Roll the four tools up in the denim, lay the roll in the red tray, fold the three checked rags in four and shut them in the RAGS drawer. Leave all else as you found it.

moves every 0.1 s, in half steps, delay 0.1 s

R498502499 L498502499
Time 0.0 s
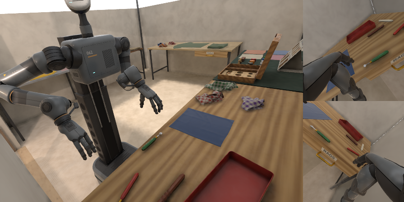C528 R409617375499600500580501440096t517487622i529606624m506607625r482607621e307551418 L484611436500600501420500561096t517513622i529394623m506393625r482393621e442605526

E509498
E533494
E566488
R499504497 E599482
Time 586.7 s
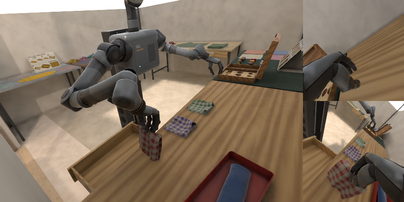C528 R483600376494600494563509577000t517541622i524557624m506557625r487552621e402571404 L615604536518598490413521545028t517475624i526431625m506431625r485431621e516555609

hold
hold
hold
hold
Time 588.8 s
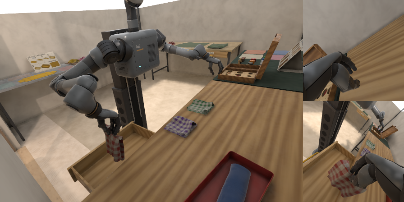C528 R440604381493599492563511577000t517541622i524557624m506557624r487552621e376562432 L615604536518598490413521545028t517475624i526431625m506431625r485431621e516555609

R448530511
R455532509500500503500
R465534507
R476534506
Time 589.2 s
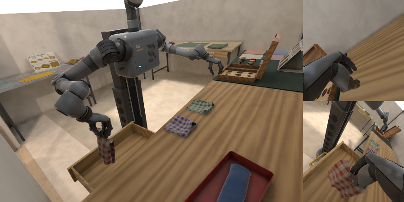C528 R428609384493599491563512577000t517541622i524557624m506557624r487552621e374562441 L615604536518598490413521545028t517475624i526431625m506431625r485431621e516555609

R485536503
R489538501
R490544502
R493546502
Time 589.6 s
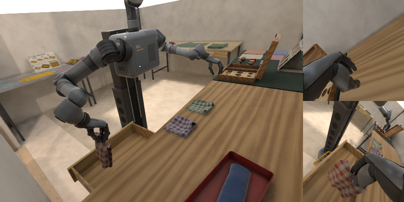C528 R424617385492599491563512577000t517541622i524557624m506557624r487552621e373563444 L615604536518598490413521545028t517475624i526431625m506431625r485431621e516555609

R494550500
R496550502
R499544502
R500532500e509518505
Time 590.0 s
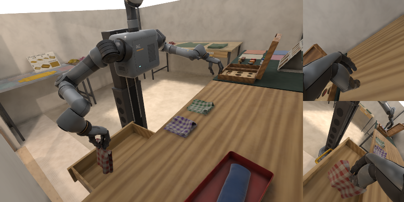C528 R422627385492599491563512577000t517541622i524557624m506557624r487552621e374565445 L615604536518598490413521545028t517475624i526431625m506431625r485431621e516555609

R500516500e508516506
hold
R500502500
hold
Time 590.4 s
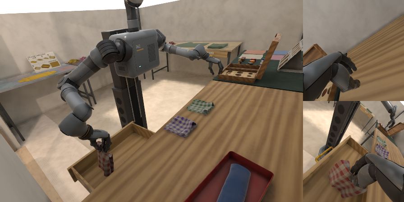C528 R422631385492599491563512577000t517541622i524557624m506557624r487552621e376567445 L615604536518598490413521545028t517475624i526431625m506431625r485431621e516555609

hold
hold
hold
hold
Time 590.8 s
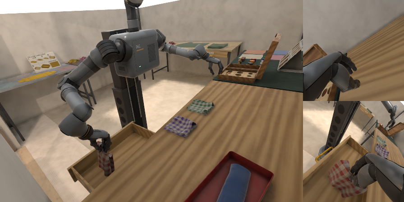C528 R422631385492599491563512577000t517541622i524557624m506557624r487552621e376567445 L615604536518598490413521545028t517475624i526431625m506431625r485431621e516555609

hold
hold
hold
hold
